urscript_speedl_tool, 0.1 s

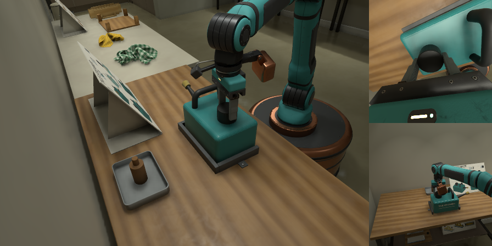R 88 428 595, 0 100 0, -32 0 95, 58. Camera 583, -5 62 79, 100 9 0

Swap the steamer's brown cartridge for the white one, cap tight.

speedl(in_tool([0.006, -0.005, 0.001, 0.00, 0.00, 1.97]), a=5)
rq_move(149)
